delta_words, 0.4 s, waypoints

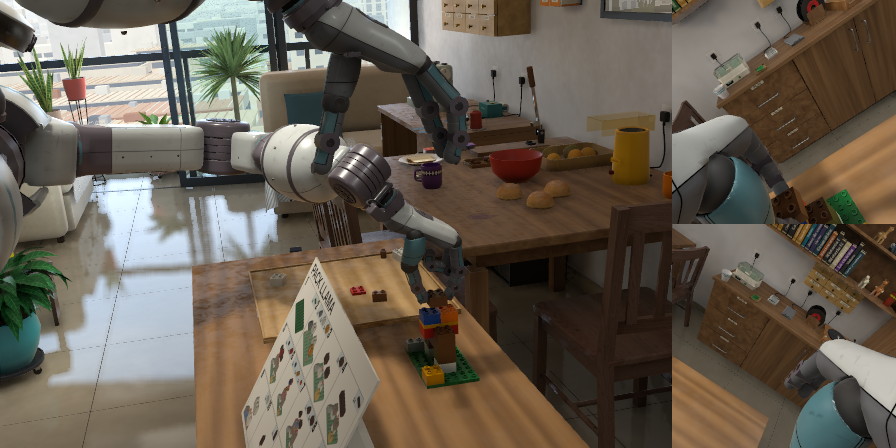R 41 182 827, 0 100 0, 98 0 21, 119, tips 21 -14 152, 30 130 154, 6 130 155. L 137 532 1247, 1 100 0, -98 1 -19, 13, tips 22 -35 153, 24 -81 154, 9 -55 78. Base. Camera 684, -2 30 95, 100 7 0

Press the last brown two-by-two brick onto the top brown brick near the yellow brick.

R away 1 tipaway 0t500500500 L right 7 down 12 near 18 tipaway 0 close 13t502483495i502517495m500501501 B500500500
